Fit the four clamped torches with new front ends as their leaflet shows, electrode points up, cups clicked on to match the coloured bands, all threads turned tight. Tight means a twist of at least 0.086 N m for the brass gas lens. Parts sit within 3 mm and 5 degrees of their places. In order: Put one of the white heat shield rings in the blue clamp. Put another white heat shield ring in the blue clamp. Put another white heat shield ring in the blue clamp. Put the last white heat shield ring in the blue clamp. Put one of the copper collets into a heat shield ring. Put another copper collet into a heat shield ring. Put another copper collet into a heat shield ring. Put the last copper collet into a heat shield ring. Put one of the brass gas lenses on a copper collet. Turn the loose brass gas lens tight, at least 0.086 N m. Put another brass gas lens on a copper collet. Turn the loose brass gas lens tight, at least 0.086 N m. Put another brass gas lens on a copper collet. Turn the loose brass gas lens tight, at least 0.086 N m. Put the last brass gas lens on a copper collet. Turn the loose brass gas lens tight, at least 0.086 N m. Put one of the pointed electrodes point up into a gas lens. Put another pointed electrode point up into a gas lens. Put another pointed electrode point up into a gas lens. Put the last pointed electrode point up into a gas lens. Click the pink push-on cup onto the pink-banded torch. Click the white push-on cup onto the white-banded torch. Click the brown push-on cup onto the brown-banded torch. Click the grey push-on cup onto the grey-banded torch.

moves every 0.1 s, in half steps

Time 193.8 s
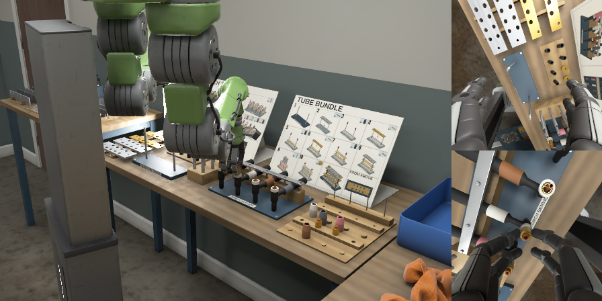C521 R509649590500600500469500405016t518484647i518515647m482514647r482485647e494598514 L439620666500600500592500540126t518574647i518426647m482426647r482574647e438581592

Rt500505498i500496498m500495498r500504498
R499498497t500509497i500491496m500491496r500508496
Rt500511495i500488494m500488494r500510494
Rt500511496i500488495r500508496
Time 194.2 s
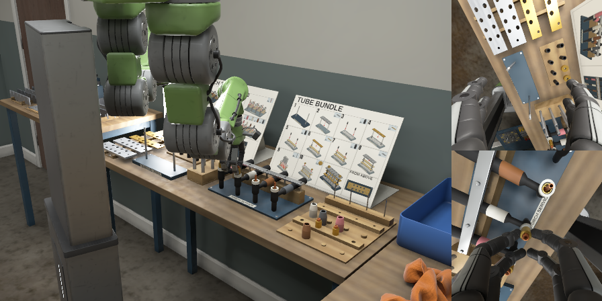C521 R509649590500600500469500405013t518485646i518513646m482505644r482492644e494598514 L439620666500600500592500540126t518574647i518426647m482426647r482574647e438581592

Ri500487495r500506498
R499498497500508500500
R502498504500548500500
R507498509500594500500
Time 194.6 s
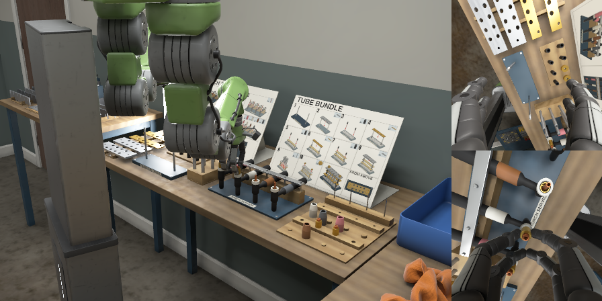C521 R509649590500600500458500409012t518485647i518513646m482505643r482493644e494598515 L439619666500600500592500540126t518574647i518426647m482426647r482574647e438581592

R512498512500620500500
R514498508500624500500
R516498505500624500500
R519498500500624500500
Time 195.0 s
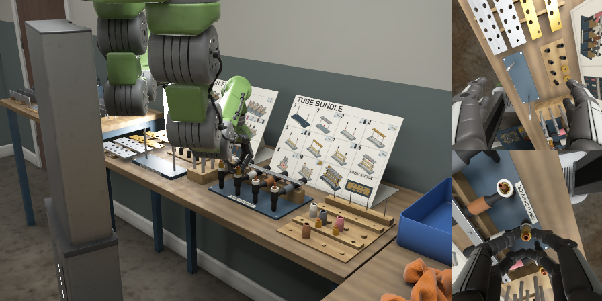C521 R512649593500600500404500473012t518485647i518513646m482505643r482493644e496599518 L439620666500600500592500540126t518574647i518426647m482426647r482574647e438581592

R519498495500626500500
R517498491500624500500
R516498489500624500500
R515498483500624500500
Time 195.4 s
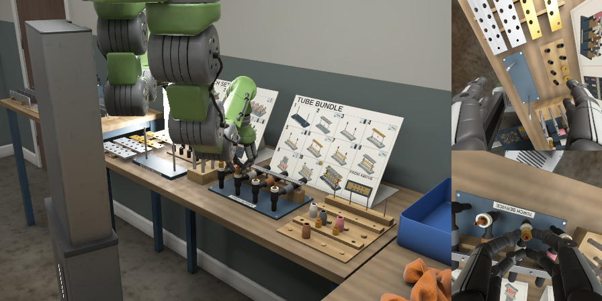C521 R515649592500600500418499557012t518486646i518514646m482505643r482493644e497600518 L439620666500600500592500540126t518574647i518426647m482426647r482574647e438581592

R511498481500624500500
R508498479500626500500
R504498477498626499500
R502498478498624499500
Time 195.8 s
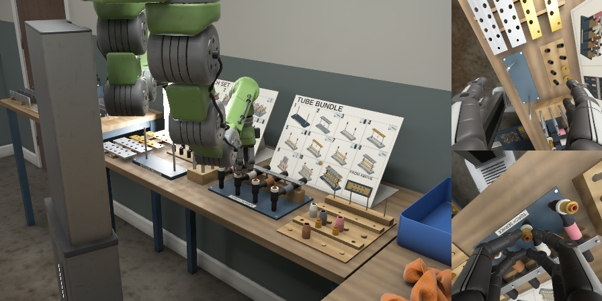C521 R517649589500600500491500600012t518487646i518515647m482505643r482493644e498603515 L439619666500600500592500540126t518574647i518426647m482426647r482574647e438581592

R501498479500624500500
R495498481500616500500t501506498i500489496m500496499r500504499
R498498485500576500500t500502500i500496499m500499500r500501500
R499498490500532500500t500499500i500501500m500501500r500499500
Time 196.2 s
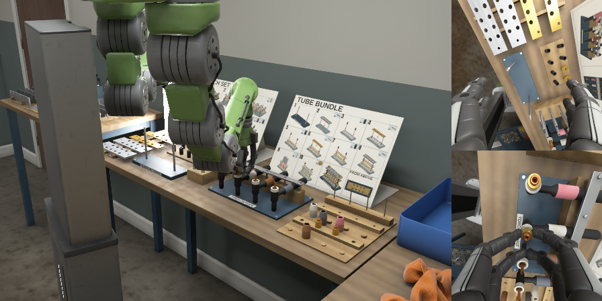C521 R516649586500600500559500581013t518486646i518515647m482505644r482492644e497606513 L439620666500600500592500540126t518574647i518426647m482426647r482574647e438581592

Ri500501500r500499500
R499500497t500498500i500502500m500502500r500498500
Rt500498500i500502500m500502500r500497500
Rt500496500i500504500m500504500r500496500
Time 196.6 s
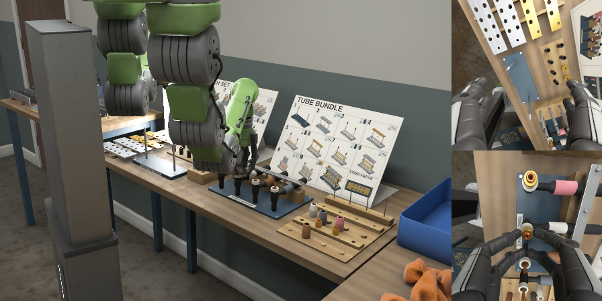C521 R516649585500600500564500577018t518484647i518518647m482507644r482490644e497606513 L439619666500600500592500540126t518574647i518426647m482426647r482574647e438581592

Ri500502499m500506500r500496500
Rm500508502r500494502
Rm500508502r500494502
R499498497500494500500m500506502r500495502
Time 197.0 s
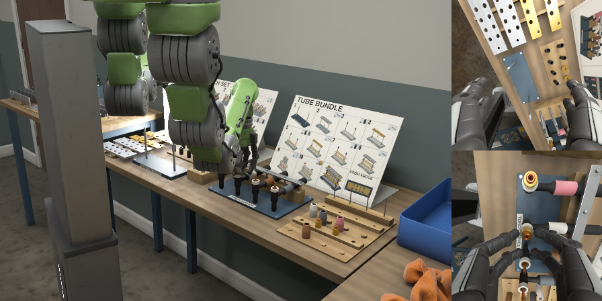C521 R516649585500600500564500577023t518481647i518520646m482515645r482484645e497606513 L439619666500600500592500540126t518574647i518426647m482426647r482574647e438581592

R502498501500472500500m500504501r500497501
R502498504500450500500
R503498507500436500500r500499500
R503498507500436500500
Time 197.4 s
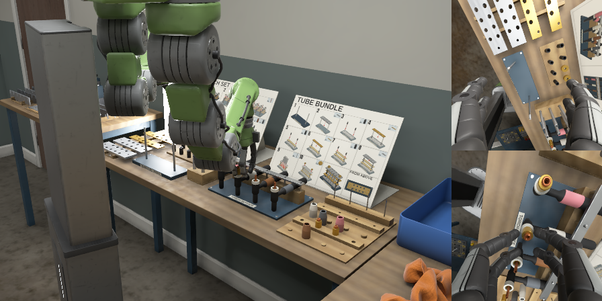C521 R517649586500600500538500592023t518481647i518520646m482519646r482481646e498605514 L439620666500600500592500540126t518574647i518426647m482426647r482574647e438581592

R502498504501458498500
hold
hold
hold
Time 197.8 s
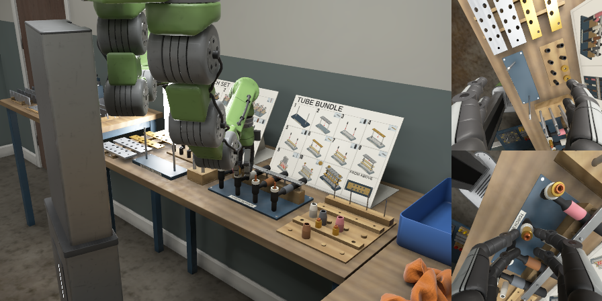C521 R517649587500600500521500598023t518481647i518520646m482519646r482481646e498604515 L439619666500600500592500540126t518574647i518426647m482426647r482574647e438581592

Rt500505500i500496500m500496500r500504500
R499498497
Rt500505500i500496500r500504500
Rt500505500i500496500m500496500r500504500
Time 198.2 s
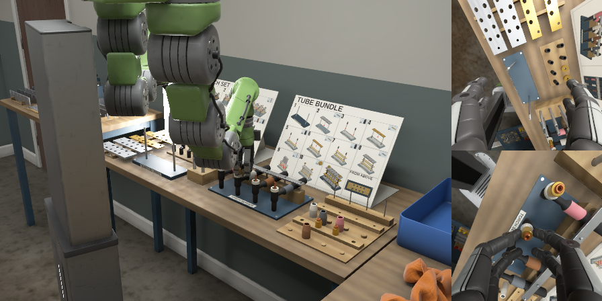C521 R517649587500600500521500598016t518485647i518517647m482515646r482485646e498604515 L439620666500600500592500540126t518574647i518426647m482426647r482574647e438581592

Rt501500500i500501500r500504500
Rm500496501r500504501
Rt500500499m500496500r500504500
Rm500496500r500505500
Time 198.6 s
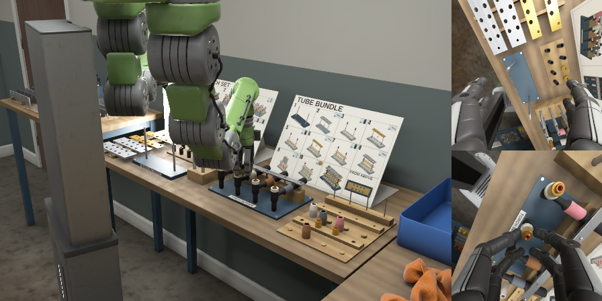C521 R517649587500600500521500598017t519485647i518518647m482511647r482489647e498604515 L439619666500600500592500540126t518574647i518426647m482426647r482574647e438581592

Rm500495500r500506500
Rm500495500r500505500
Rm500495500r500504500
Rt500514494i500480492m500482490r500519489
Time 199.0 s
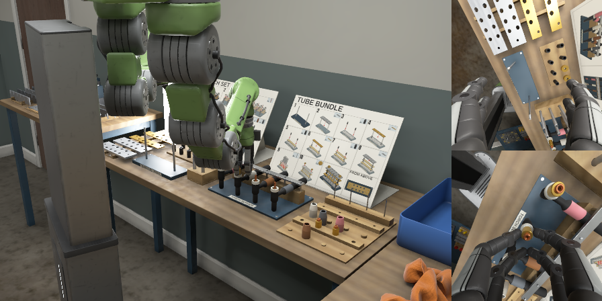C521 R517649587500600500521500598017t518485647i518517646m482507647r482494647e498604515 L439619666500600500592500540126t518574647i518426647m482426647r482574647e438581592

Rt500528485i500462478m500464474r500537473
Rt500536475i500452463m500455457r500546456
Rt500535476i500453464m500456459r500545458
Rt501535476i500453464m500456460r500545459
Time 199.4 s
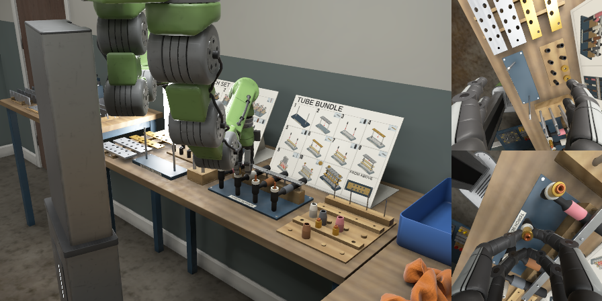C521 R517649587501600500521500598011t518488645i518515645m482504645r482496645e498604514 L439619666500600500592500540126t518574647i518426647m482426647r482574647e438581592

Rm500456461
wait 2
R498496492502542501500
R495496485502584501500
R494496483500606500500
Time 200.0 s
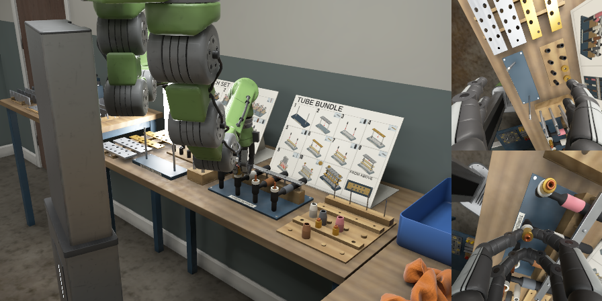C521 R516649586500600500546500589010t519489645i518515645m482504645r482496645e497605513 L439620666500600500592500540126t518574647i518426647m482426647r482574647e438581592

R493496484500602500500t499526485i500461476m500464473r500537472
R495496488500568500500t500510496i500485494m500486493r500515493
Rt501500500i500500501m500500501r500500501
Rt501499500i500501500m500501500r500499500
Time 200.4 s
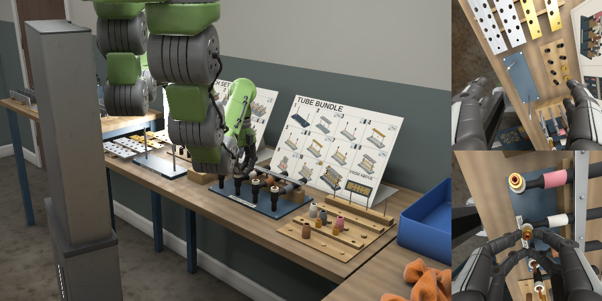C521 R515649585500600500581500558013t518487646i518515646m482506646r482495646e497607512 L439619666500600500592500540126t518574647i518426647m482426647r482574647e438581592

Rt501499499i500501499m500501499r500499499
Rt501499499i500502499m500501499r500499499
Rt501495500i500505500m500506500r500494500
Rt500491500i500508500m500513500r500486500
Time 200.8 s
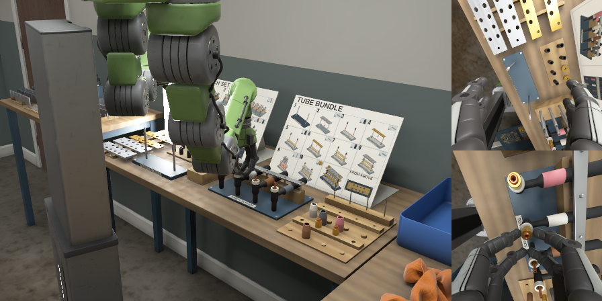C521 R515649585500600500582500558019t519484645i518518646m482509646r482492646e497607512 L439619666500600500592500540126t518574647i518426647m482426647r482574647e438581592

Rt500492501i500506501m500512501
Rt499497501i500502501m500509501
Rt500501501i500499501r500495501
Ri500498500
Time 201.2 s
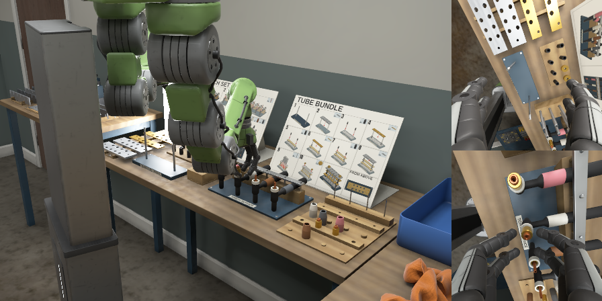C521 R515649585500600500582500557030t519478647i518523647m482521646r482479646e497607512 L439619666500600500592500540126t518574647i518426647m482426647r482574647e438581592

Rt500501500
Rm500501500
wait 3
R499496497
R499476497
R500452496
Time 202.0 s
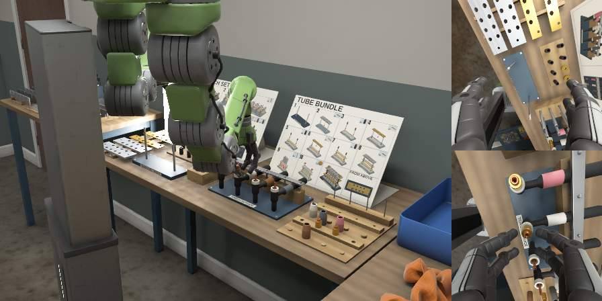C521 R515647585500600500582500558028t519478647i518522647m482522647r482478647e497606513 L439620666500600500592500540126t518574647i518426647m482426647r482574647e438581592

R506432490
R517430480500496500500
R529448475500470500500
R537474473499440502500
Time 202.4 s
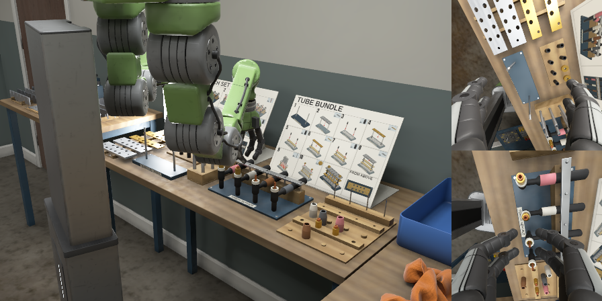C521 R519635582501600501577499564028t519478647i518522647m482522647r482478647e498600512 L439620666500600500592500540126t518574647i518426647m482426647r482574647e438581592

R543492474499416502500
R545500475500402500500
R548502470500394500500
R551504465498394499500
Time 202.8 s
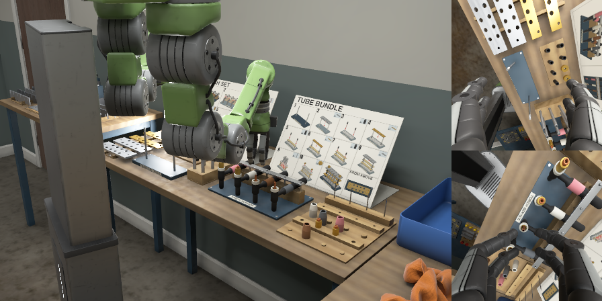C521 R529634576499600500513500599028t519478647i518522647m482522647r482478647e502598509 L439620666500600500592500540126t518574647i518426647m482426647r482574647e438581592

R552504463501394498500
R549504461501394498500
R545504459500394500500
R542502460498394499500
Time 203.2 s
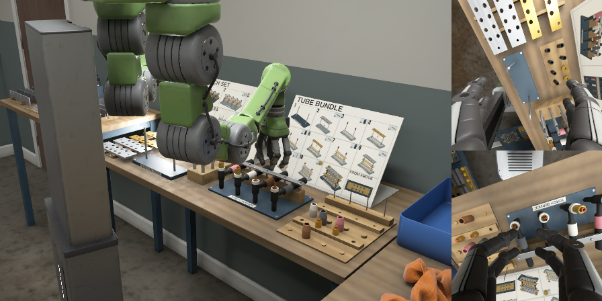C521 R539635568499600500442499581028t519478647i518522647m482522647r482478647e504595504 L439619666500600500592500540126t518574647i518426647m482426647r482574647e438581592

R541504459500392500500
R540504456501394498500
R537504452501394498500
R537502450499394497500
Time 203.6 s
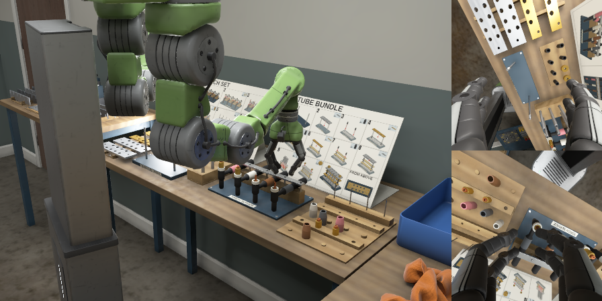C521 R547636561500600501404500529028t519478647i518522647m482522647r482478647e506593498 L439620666500600500592500540126t518574647i518426647m482426647r482574647e438581592

R536504447498394499500
R535504444500394500500
R536504443500394500500
R538504439500392500500
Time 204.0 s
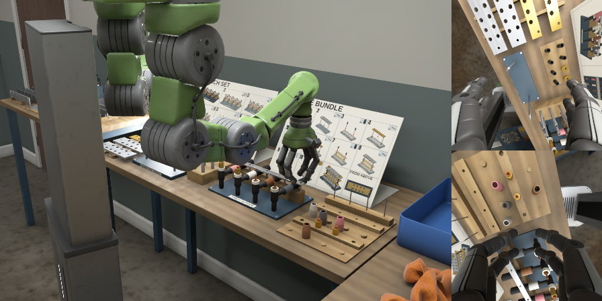C521 R555637549500600500415500447028t519478647i518522647m482522647r482478647e506590492 L439619666500600500592500540126t518574647i518426647m482426647r482574647e438581592

R540504436498392499500
R539504435499394497500
R532502442501394498500e500496477
R523502453500394500500e503504483
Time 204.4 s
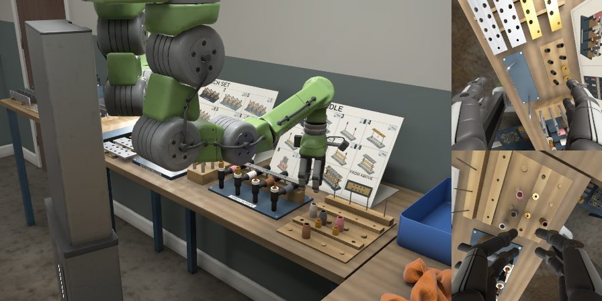C521 R563638537500600501475501403028t519478647i518522647m482522647r482478647e506588486 L439619666500600500592500540126t518574647i518426647m482426647r482574647e438581592

R518502462498394499500e503502488
R521504464498398499500e503506490
R534518455500420500500
R545536448500448500500
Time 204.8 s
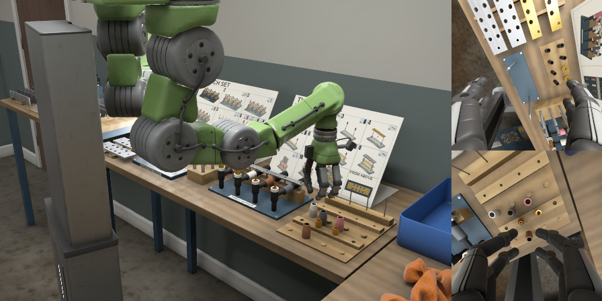C521 R569641529500600500536500407028t519478647i518522647m482522647r482478647e507589484 L439620666500600500592500540126t518574647i518426647m482426647r482574647e438582592

R542554453500474500500
R532566466
R517564480
R505550491
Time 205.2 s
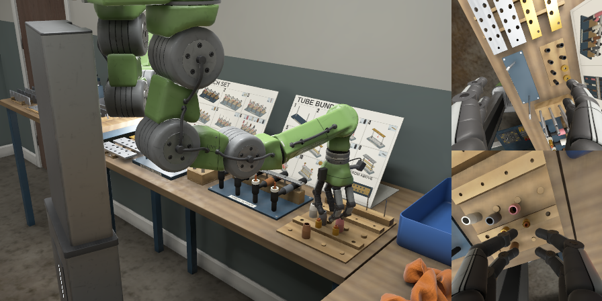C521 R575653523499600500543500410028t519478647i518522647m482522647r482478647e510593482 L439619666500600500592500540126t518574647i518426647m482426647r482574647e438582592

R499532497
R499514497
R499504497
hold
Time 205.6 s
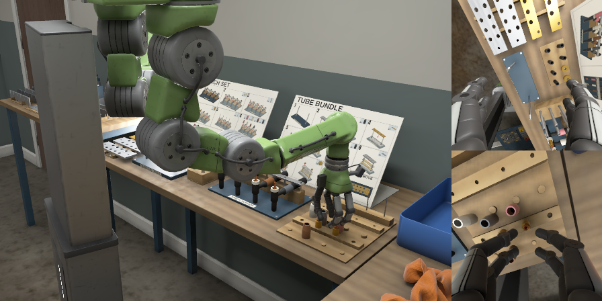C521 R575657523500600500543500410028t519478647i518522647m482522647r482478647e509595482 L439620666500600500592500540126t518574647i518426647m482426647r482574647e438582592

hold
hold
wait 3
R500512500
R500526500
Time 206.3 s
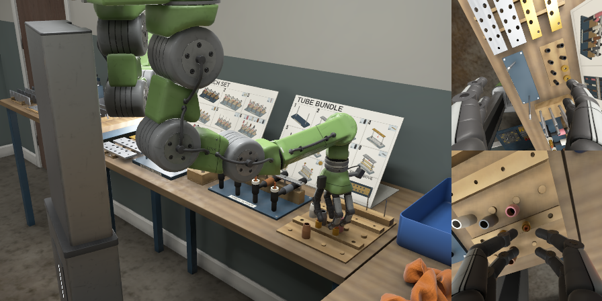C521 R575657523500600500543500410028t519478647i518522647m482522647r482478647e509596482 L439619666500600500592500540126t518574647i518426647m482426647r482574647e438582592

R500532500
R501530498
R499526497
R499520497
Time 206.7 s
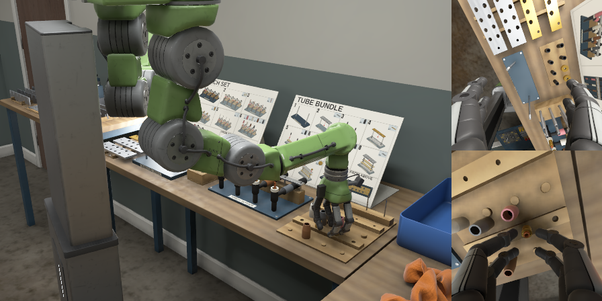C521 R575664523500600500543500410028t519478647i518522647m482522647r482478647e510598482 L439619666500600500592500540126t518574647i518426647m482426647r482574647e438582592

R499510497
hold
hold
Rt500503500i500497500m500497500r500504500
Rt500509500i500492500m500492500r500509500
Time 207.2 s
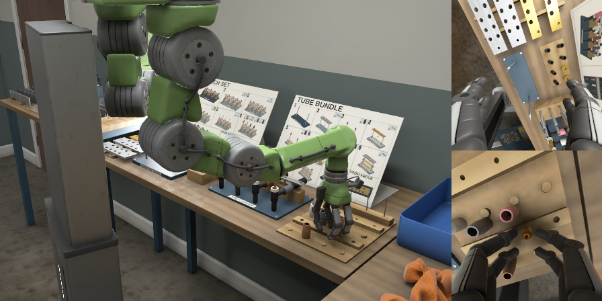C521 R575665523500600500543500410027t519479647i518522646m482521647r482479647e510598482 L439619666500600500592500540126t518574647i518426647m482426647r482574647e438582592

Rt500504500i500497500m500497500r500503499
Rt500505498i500493498m500493498r500508497
Rt500508497i500488496m500488496r500513496
Rt500509497i500486495m500486495r500514495
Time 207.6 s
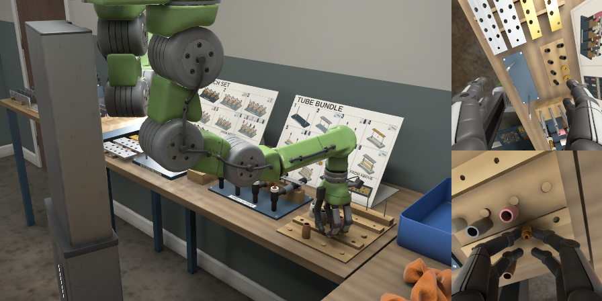C521 R575665523500600500543500410014t519485646i518515646m482513645r482488645e510598482 L439619666500600500592500540126t518574647i518426647m482426647r482574647e438582592

hold
Rt500509497r500505498
hold
hold
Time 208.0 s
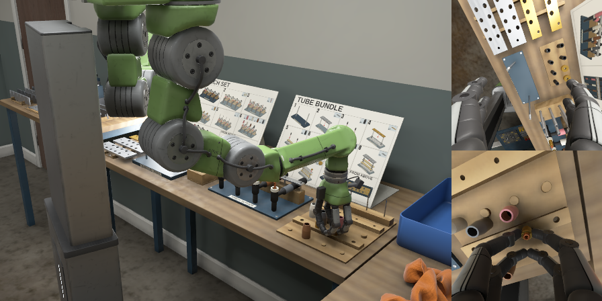C521 R575665523500600500543500410012t519486646i518514646m482507643r482494643e510598482 L439619666500600500592500540126t518574647i518426647m482426647r482574647e438582592

R499480497i500488496
R499458497
R499444497
R498442499
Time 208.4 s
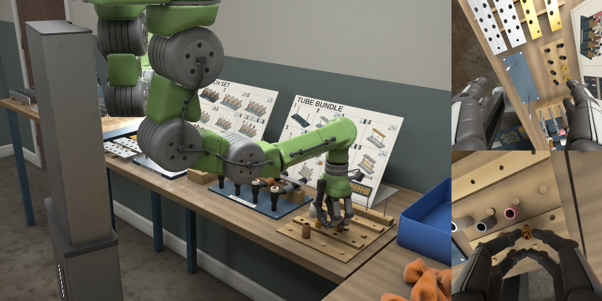C521 R575659523500600500543500410013t519486646i518515646m482507643r482494643e509596482 L439619666500600500592500540126t518574647i518426647m482426647r482574647e438582592

R498440499
R493438503
R483434513
R471434525500494500500
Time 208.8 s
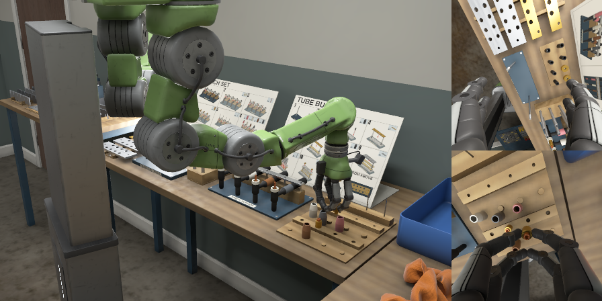C521 R573646525500600500543500410013t519486646i518515646m482507643r482494643e509591482 L439619666500600500592500540126t518574647i518426647m482426647r482574647e438582592

R460444537500470500500
R447462550500444500500
R433478565499428502500e483492518
R425490576499424502500
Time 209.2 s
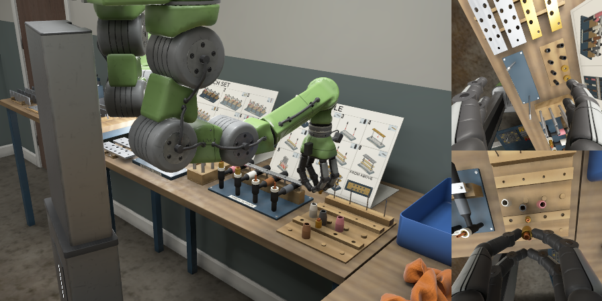C521 R563637535501600500570499429013t519486646i518515646m482507643r482494643e506587485 L439619666500600500592500540126t518574647i518426647m482426647r482574647e438582592

R420494583502424501500
R418496587502426501500
R417496588502426501500
R419494589502426501500
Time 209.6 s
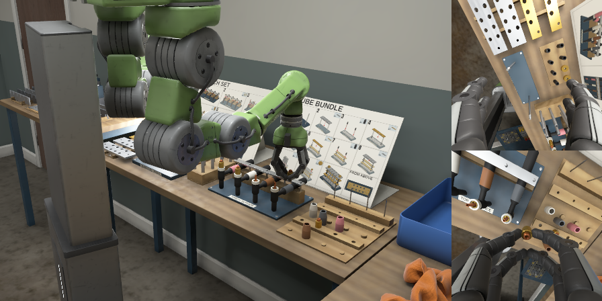C521 R547637553501600500597499475013t519486646i518515646m482507643r482494643e502586491 L439619666500600500592500540126t518574647i518426647m482426647r482574647e438582592

R422494589502428501500
R429496581502434501500e490474548 Le499502502
R449506558502452501500e493480535
R472514532502474501500e496494519
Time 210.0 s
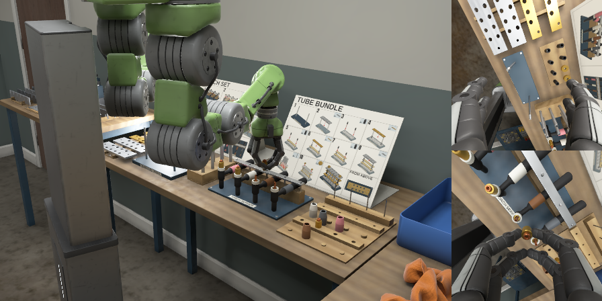C521 R533636570501600499598500520013t519486646i518515646m482507643r482494643e500581500 L439619666500600500592500540126t518574647i518426647m482426647r482574647e438582592

R488518509e499506509
R496508502502498501500e501504503
R498502499
hold
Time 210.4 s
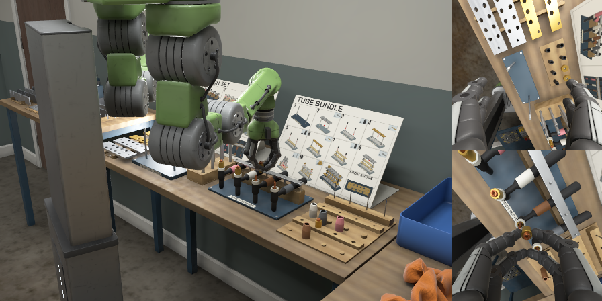C521 R531639572500600500597500524013t519486646i518515646m482507643r482494643e500582501 L439619666500600500592500540126t518574647i518426647m482426647r482574647e438582592

hold
hold
hold
hold
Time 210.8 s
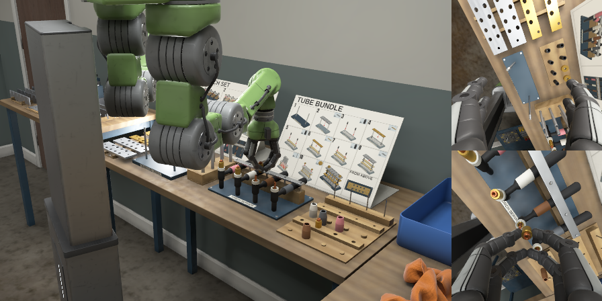C521 R531639572500600500597500524013t519486646i518515646m482507643r482494643e500582501 L439620666500600500592500540126t518574647i518426647m482426647r482574647e438582592

hold
hold
R486504492
R474508489
R477512491
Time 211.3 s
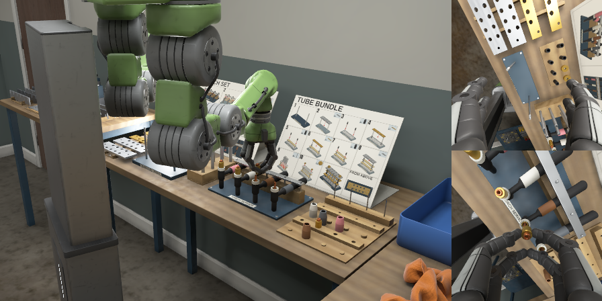C521 R528640571500600500597500524013t519486646i518515646m482507643r482494643e499583500 L439620666500600500592500540126t518574647i518426647m482426647r482574647e438582592

R490514497
R498520496
R499522497
R499524497
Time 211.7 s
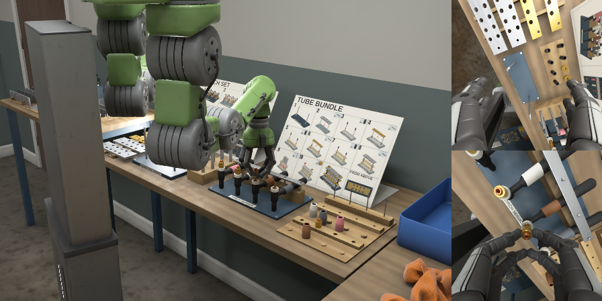C521 R527645571500600500597500524013t519486646i518515646m482507643r482494643e498585499 L439620666500600500592500540126t518574647i518426647m482426647r482574647e438582593

R499522497
R499514497
hold
hold
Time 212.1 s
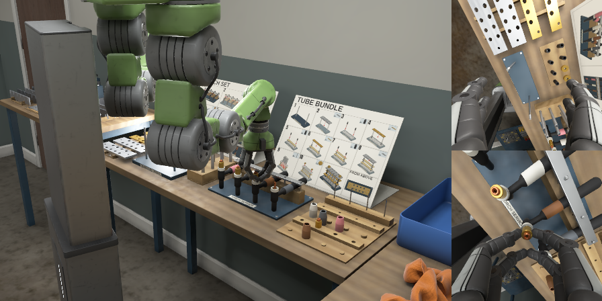C521 R527647571500600500597500524012t519487646i518515646m482507643r482494643e498587499 L439619666500600500592500540126t518574647i518426647m482426647r482574647e438582592

hold
hold
hold
R491500495500550500500t500512494i500481492m500489495r500510495
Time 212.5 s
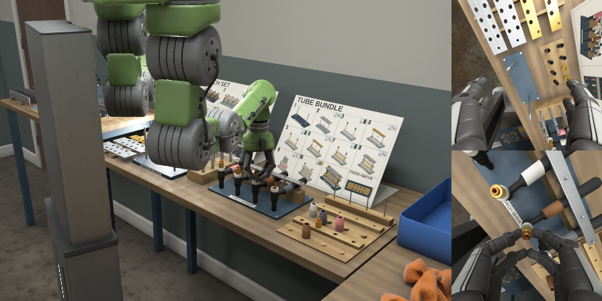C521 R527647571500600500598500521012t519486646i518515646m482507643r482494643e498587499 L439620666500600500592500540126t518574647i518426647m482426647r482574647e438582592

R486500496500598500500t500514493i500478490m500487493r500513493
R481500500500624500500t500515493i500477490m500486493r500514493
R482500503500626500500i500478490
R484500507500626500500
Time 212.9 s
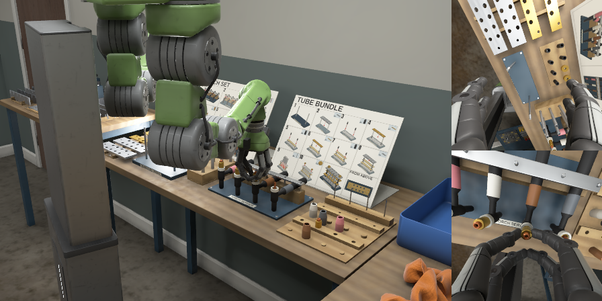C521 R524647572500600500580500440011t519486646i518514646m482506643r482495643e497590499 L439619666500600500592500540126t518574647i518426647m482426647r482574647e438582592

R487500511500624500500
R490500513500626500500
R494500515500626500500
R498500515500626500500
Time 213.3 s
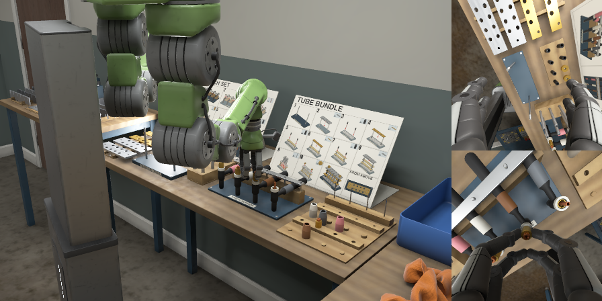C521 R522647575500600500504500400011t519486646i518514646m482506643r482495643e497594502 L439619666500600500592500540126t518574647i518426647m482426647r482574647e438582592

R502500515502626501500
R508500514502626501500
R511500513500626500500
R513500510500626500500
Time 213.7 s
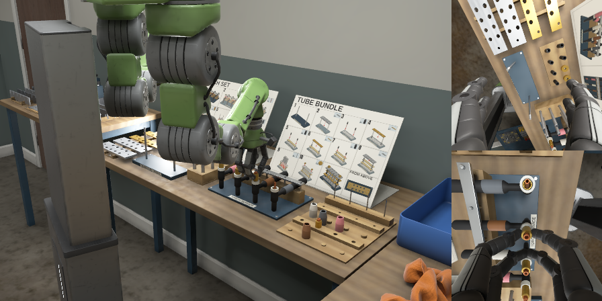C521 R524647579500600500425500434011t519486646i518514646m482506643r482495643e498597506 L439619666500600500592500540126t518574647i518426647m482426647r482574647e438582592

R516500505500626500500
R518500501502626501500
R520500498500626500500
R519500495500626500500
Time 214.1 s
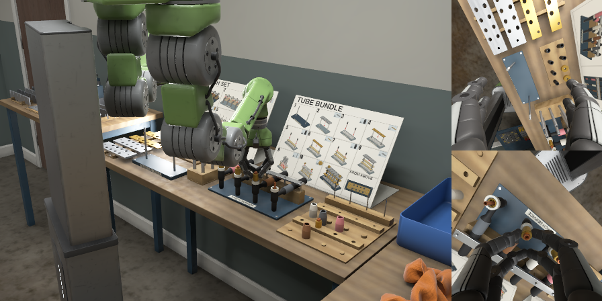C521 R527647579500600500401500517011t519487646i518514646m482506643r482495643e500599508 L439620666500600500592500540126t518574647i518426647m482426647r482574647e438582592

R518500490500624500500
R515500486501624498500
R513500482501626498500
R510500480500626500500
